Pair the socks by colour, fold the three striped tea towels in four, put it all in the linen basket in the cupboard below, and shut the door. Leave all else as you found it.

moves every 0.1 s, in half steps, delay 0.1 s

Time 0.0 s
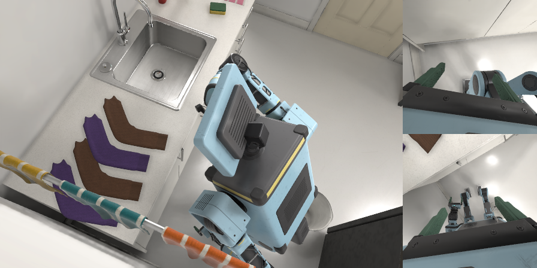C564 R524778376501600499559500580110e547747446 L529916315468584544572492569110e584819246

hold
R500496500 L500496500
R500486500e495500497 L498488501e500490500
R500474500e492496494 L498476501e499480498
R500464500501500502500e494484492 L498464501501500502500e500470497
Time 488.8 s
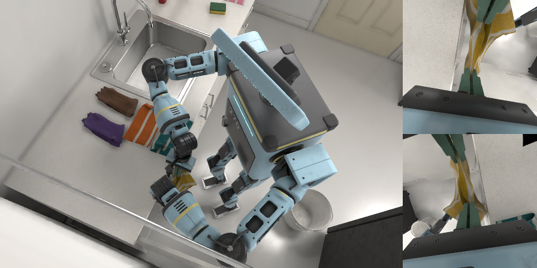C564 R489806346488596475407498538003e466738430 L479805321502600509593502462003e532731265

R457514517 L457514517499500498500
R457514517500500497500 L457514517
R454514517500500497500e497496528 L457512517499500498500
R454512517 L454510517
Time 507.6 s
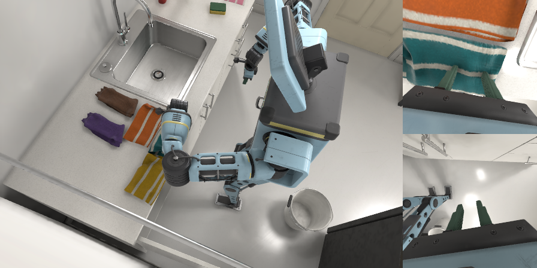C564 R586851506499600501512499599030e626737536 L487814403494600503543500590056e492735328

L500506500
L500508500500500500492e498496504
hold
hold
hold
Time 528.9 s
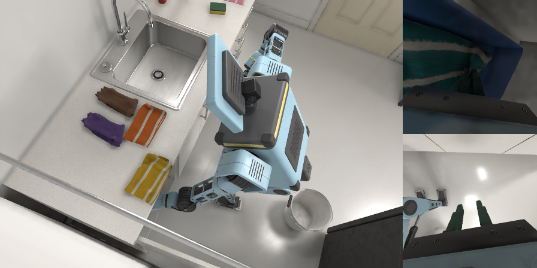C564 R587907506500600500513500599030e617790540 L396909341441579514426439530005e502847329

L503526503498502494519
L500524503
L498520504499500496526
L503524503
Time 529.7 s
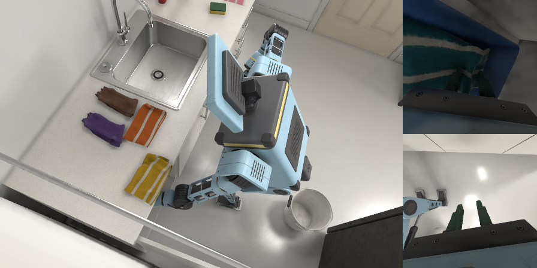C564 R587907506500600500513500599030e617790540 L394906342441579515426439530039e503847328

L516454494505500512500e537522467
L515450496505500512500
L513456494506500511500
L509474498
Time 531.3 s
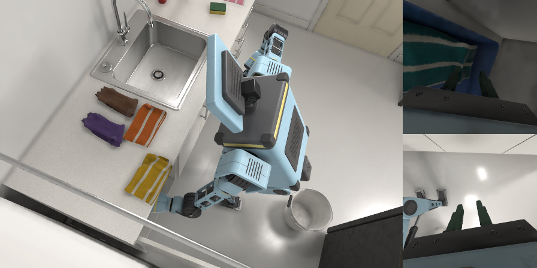C564 R587907506500600500513500599030e617790540 L397894341434573518433431527043e510851322

L523492497501500504500
L548482492503500510500
L574478489506500516500
L589474489508500519504
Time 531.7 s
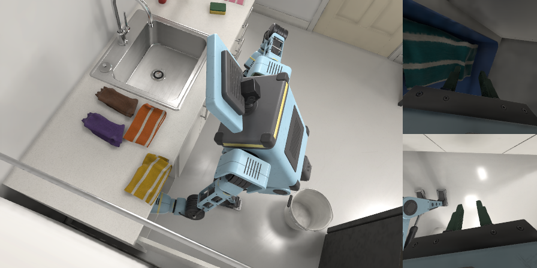C564 R587907506500600500513500599030e617790540 L404891339430569519436428526043e522856317

L596480491507500515500
L599486491506500511505
L601492494
L604496497499500498500e597504477
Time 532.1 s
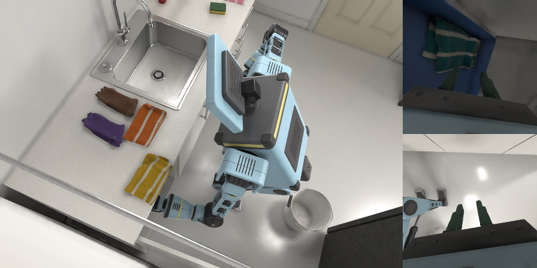C564 R587907506500600500513500599030e617790540 L426887337423560522444420523048e546861311

L602498498498500494500e593498480
L604502500496500493504
L609506506493500482500
L614508510490500472500
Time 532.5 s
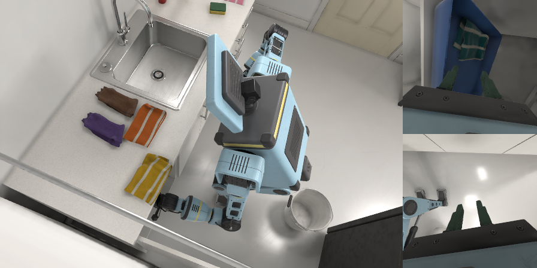C564 R587907506500600500513500599030e617790540 L449887337427565520440424525052e566860308

L611506512486500467500
L605508512486502467500e541488490
L593508509485506469500
L581506503484512471503
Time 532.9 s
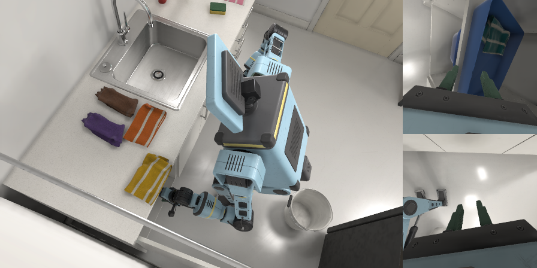C564 R587907506500600500513500599030e617790540 L472888339443581514425442532052e575858307

L572504503484518474500
L568504504482520476500
L562502500481520477500
L557502500481520477500
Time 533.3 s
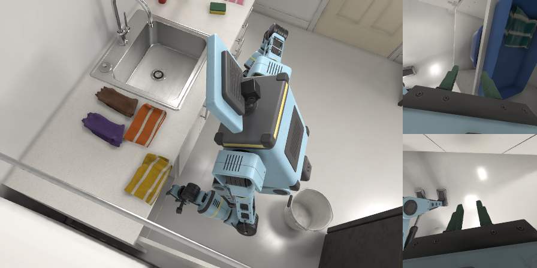C564 R587907506500600500513500599030e617790540 L488888340461592509421462548052e577854301

L550502498482520476500
L542500497484520477500
L527498496486516483500
L515498496490510488500
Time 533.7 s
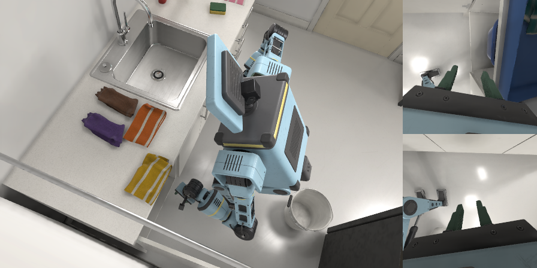C564 R587907506500600500513500599030e617790540 L498888339477597501425482564055e573853297

L507500499495506494500
hold
hold
hold
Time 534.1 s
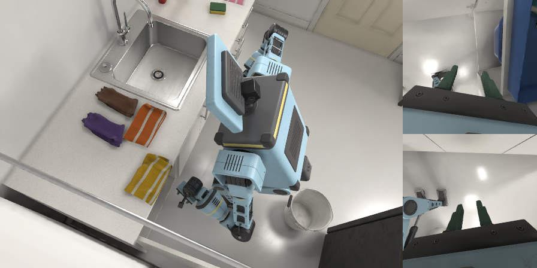C564 R587907506500600500513500599030e617790541 L500888339481598498427487567055e571853297

R500498500 L499498498
R498490501e502490499 L499490498e501494504
R498480501e502480499 L498480501e504488515
R498470501e504470499 L498470501e507480518
R500462500e504464499 L498462501e507476518
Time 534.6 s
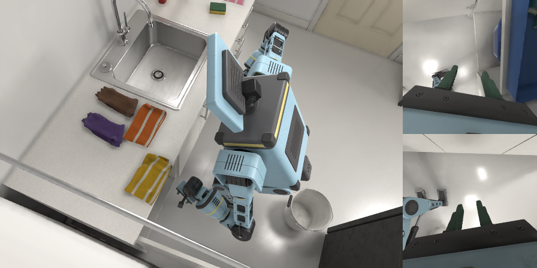C564 R587904506500600500513500599030e618786540 L499885339481598498427487567055e572851299

R498452501e504454499 L498452501e504472517
R498444501e504446499 L498444501e500470518
R499448498e504450499 L499446498e501468514
R499454498501500502500e506456498 L499454498e505466512
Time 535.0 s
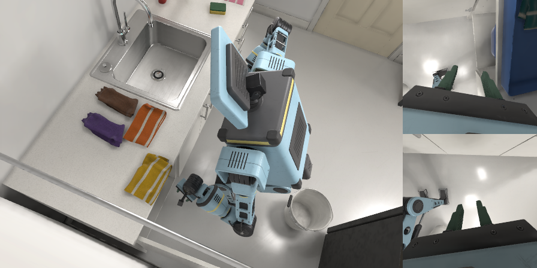C564 R586892506500600500513500599030e619775540 L499873339481598498427487567055e572844303

R498458501e507460496 L500458500501500502500e505464509
R498458501e506460498 L498458501e503466510
R498460501e506462498 L498460501e502466512
R500460500e507460496 L498458501e500464510
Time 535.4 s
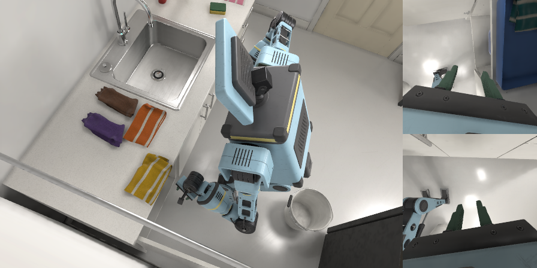C564 R586883506499600501513499599030e620767540 L499864339480598499427486567055e572837305

R497460500498500501500e510462497 L500458500e502462509
R500458500e510460497 L500458500e503462510
R498456501501500502500e510460497 L500456500e503462510
R498456501e512462495 L498454501e503460510
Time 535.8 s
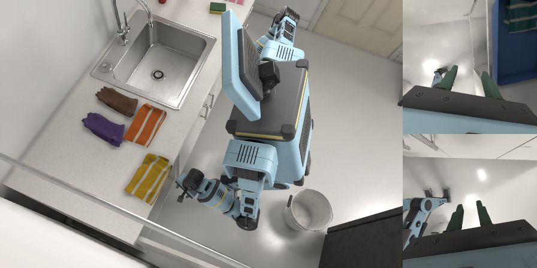C564 R585874506498600500513500599030e622758539 L498854339480598499427486567055e573828307

R497456500e513462494 L498456501e505460512
R500458500e513464494 L500458500501500502500e506460511
R500460500e516466494 L499460498e508462509
R500462500e518468493 L500462500e505462512
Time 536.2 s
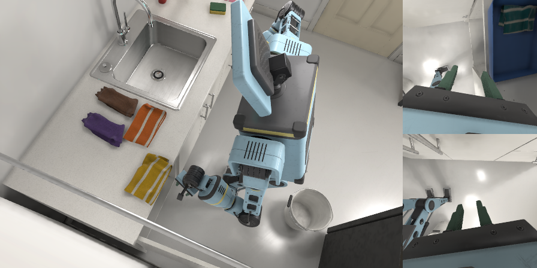C564 R585864507498600501513499599030e625750538 L498844339479598500427485567055e574820309

R500460500e519468492 L500460500e504462515
R500460500e521470491 L502462499e506464513
R504464499e524476491 L503466497499500498500e507466515
R506474498e525484487 L504474499e508468516
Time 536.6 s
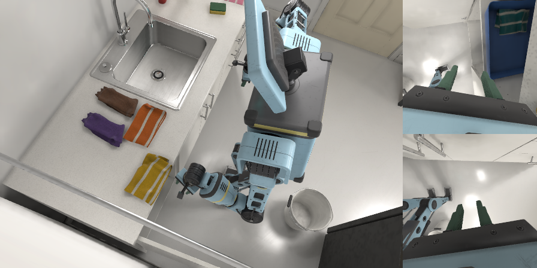C564 R585855507498600501513499599030e630744536 L498836339479598500427485567055e575812313

R507482496499500498500e522494489 L506484501499498498500e510476515
R509494498499500496500e512498493 L507498499497500497500e507490515
R507502496e502502499 L506506498499500496500
hold
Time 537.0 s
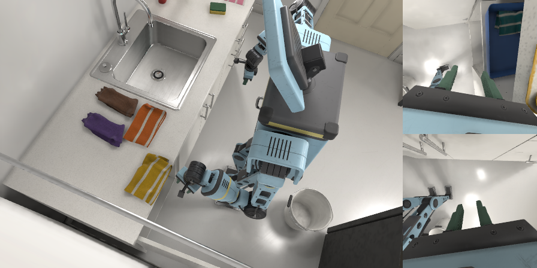C564 R587853506500600500513500599030e633743534 L500834339482598498427488567055e577809315

L497494500
hold
hold
L498480501498504501500
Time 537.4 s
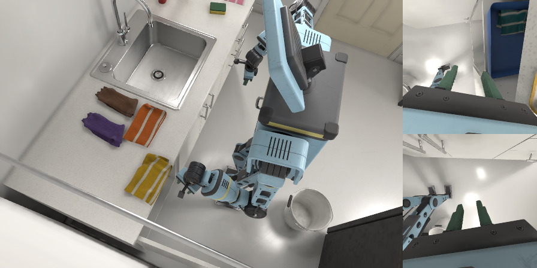C564 R587853506500600500513500599030e633743534 L500834338482598498426487567055e577809315

L498452501497512500503
L498438504499516498500e449486451
L498440507499518498500e427460392
L499444506499518498500e417440374
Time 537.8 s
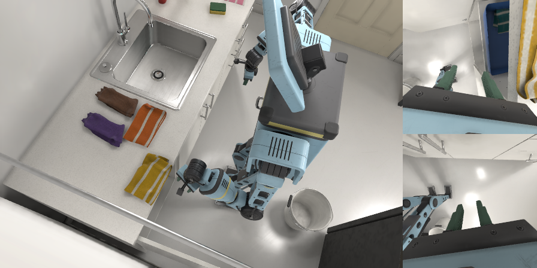C564 R587853506500600500513500599030e633743534 L499824339482598499433488573058e567805304

L501444504499516498500e418434397
L500438510497520497500e411426418
L498428517497528497503e403416432
L495428522497530497500e405418454
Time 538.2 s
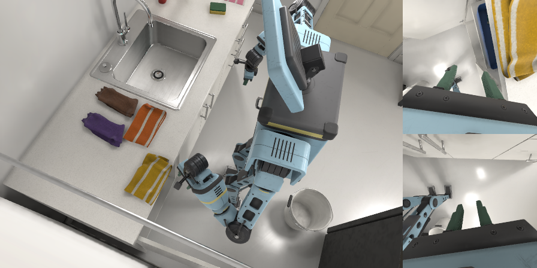C564 R587853506500600500513500599030e633743534 L499811341483598499445491583058e547789285

L492444528498530494500e417434481
L476452540498532494500e413446507
L461458556499532493500e409456531
L451464569499532493500e410462551
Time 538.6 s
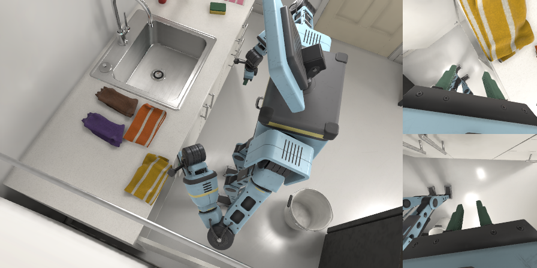C564 R587853506500600500513500599030e633743534 L496799349486599501465495594061e528777286

L444468580501532494500e412460560
L444478583501530494500e419452559
L450488580499530496500e429448556
L452496581500528497500e439446555
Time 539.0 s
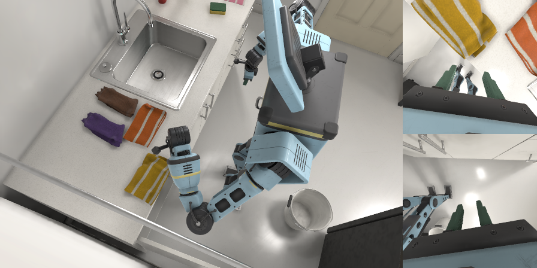C564 R587853506500600500513500599030e633743534 L484793366492600502488497599061e510767299

L455504581500526497500e445448559
L458508584499524498500e448448563
L459512586499524498500e457462574
L459512588499524498500
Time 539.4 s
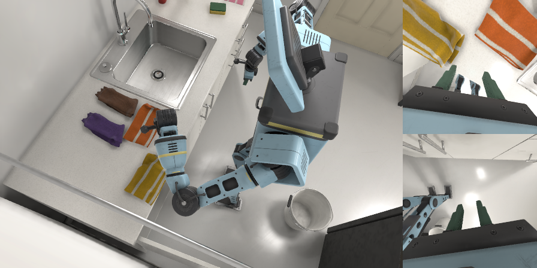C564 R587853506500600500513500599030e633743534 L474794384495600502508498600061e499756313

L460514587499524498500
L459518586499524498500
L457522582499522498500
L457526580499520498500
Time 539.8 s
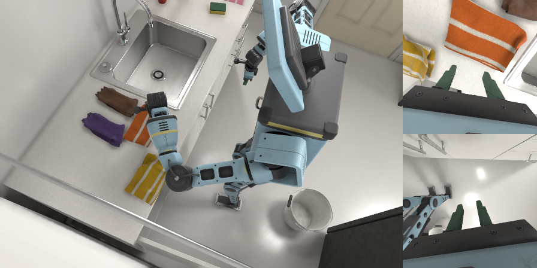C564 R587853506500600500513500599030e633743534 L465798403497600501526500597061e495754334

L457532577500516497500
L464534563500512497500
L474528544502508499500
L486516524500504500500
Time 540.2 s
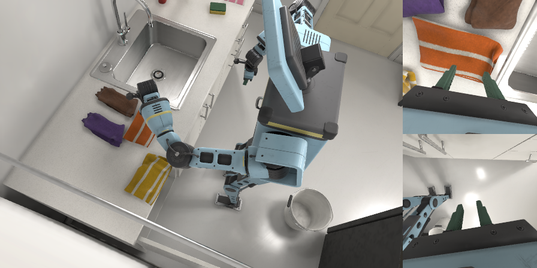C564 R587853506500600500513500599030e633743534 L457805417500600500536500593061e497753352

L496506508500502500500
hold
hold
L499512498
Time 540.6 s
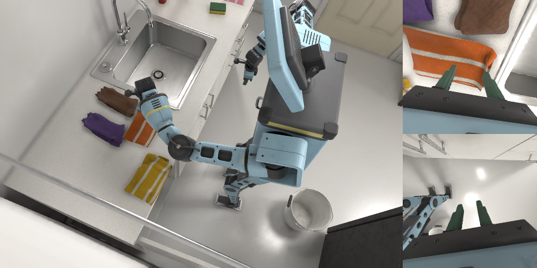C564 R587853506500600500513500599030e633743534 L456806419500600500538500593061e497752354

L499522498
L500526497
L499524496500498500500
L499522496
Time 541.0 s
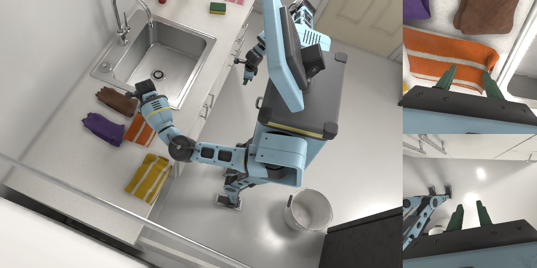C564 R587853506500600500513500599030e633743534 L456810419500600500537500593061e498755354

L500520500
L501520502
L500518500
L500512500
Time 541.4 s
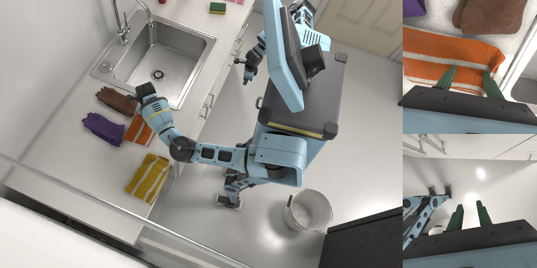C564 R587852506500600500513500599030e633743534 L456814419500600501537499593061e499756354

hold
hold
hold
L499508498498500501492
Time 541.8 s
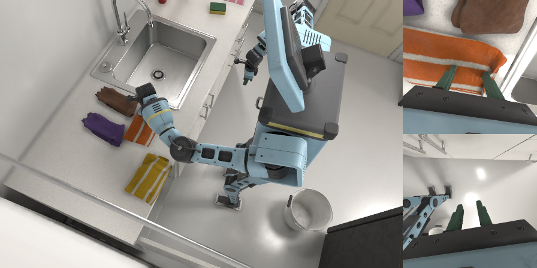C564 R587853506500600500513500599030e633743534 L456815419500600501537499593061e499757354

hold
hold
hold
L500506500500500500491
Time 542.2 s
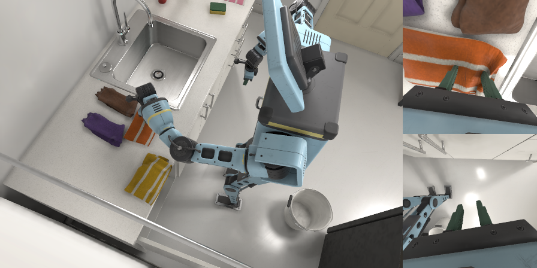C564 R587853506500600500513500599030e633743534 L456815419500600501537500593053e499757354

hold
hold
hold
L500506500500500500492
hold
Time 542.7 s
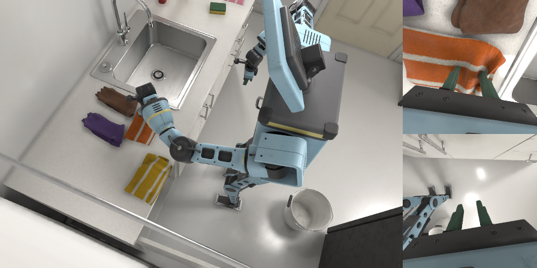C564 R587853506500600500513500599030e633743534 L456815419500600501537500593037e499757354

hold
hold
L500506500499500498492
hold
hold
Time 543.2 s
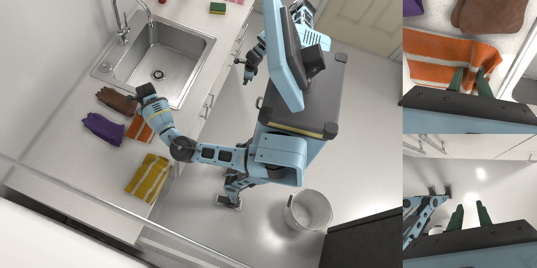C564 R587853506500600500513500599030e633743534 L456815419500600500537500593030e499756355

hold
L499506498500500500491
hold
L500506500
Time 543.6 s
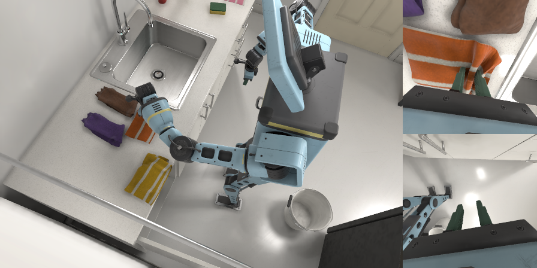C564 R587853506500600500513500599030e633743534 L456815419500600500537500593022e499756355

hold
L500506500500498500492
hold
L500506500500500500500
hold
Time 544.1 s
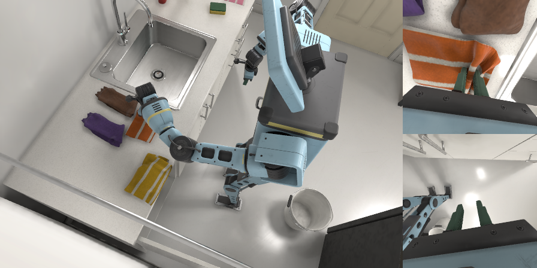C564 R587853506500600500513500599030e633743534 L456815419500600500537500593016e499756355

L500506500500500500492
hold
hold
hold
L500506497500500500495
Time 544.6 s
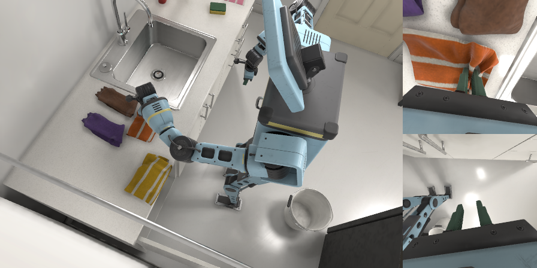C564 R587853506500600500513500599030e633743534 L456815419500600501537500593009e499757355

L500506497500500500495
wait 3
L499504498
hold
L500502497
hold
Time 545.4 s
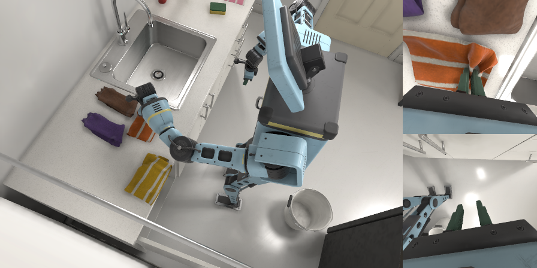C564 R587853506500600500513500599030e633743534 L456815419500600501537499593007e499757354

L499502498
L500500500
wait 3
L500494497
L499484496
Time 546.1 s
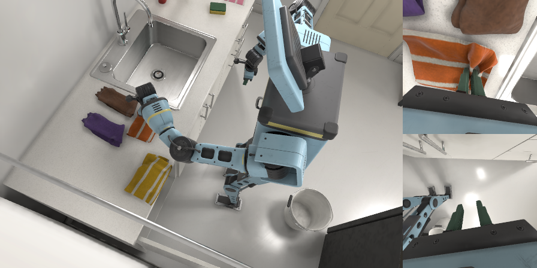C564 R587852506500600500513500599030e633743534 L456814418500600501537500593007e499756354

L499474493
L501468492e493482488
L502468493e493480488
L502466493e492484491
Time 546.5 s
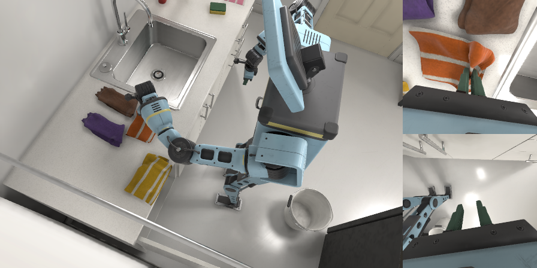C564 R586852506499600501513500599030e633743534 L456807417499600501537499593007e497753351

L502470493
L501468494
L501474494
L501482494
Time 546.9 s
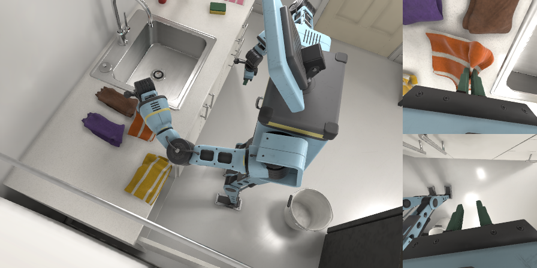C564 R587852506500600500513500599030e633743534 L456801416500600501537500593007e496751349

L500492497
hold
hold
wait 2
L502480493500494500500
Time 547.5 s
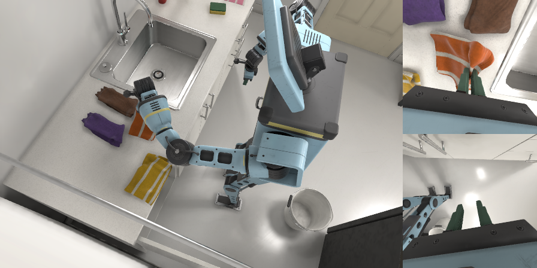C564 R587852506500600500513500599030e633743534 L456800415500600501537500593007e496750349

L504458486500486500500
L506438479500476500500
L511428475500472500500
L513428471500470500500e489468468
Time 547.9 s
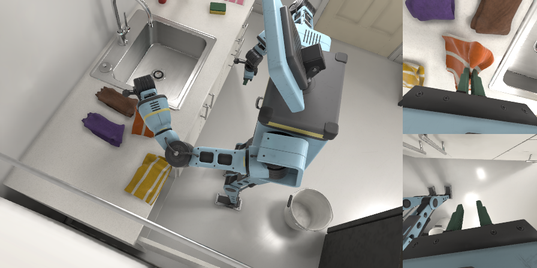C564 R587852506500600500513500599030e633743534 L457789412500600500524500597007e494747344

L517440473500470500500e489460465
L521460475499470498500e491466464
L522476477502470499500e494474464
L525488477503468497500e495482460
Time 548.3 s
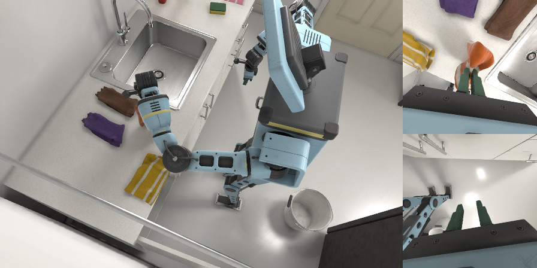C564 R587853506500600500513500599030e633743534 L461778406499600500502500600007e492740336

L529488479504468499500e498482460
L535496479503470497500e501494463
L536494481504470499500e502500465
L537498479504470499500e504498463
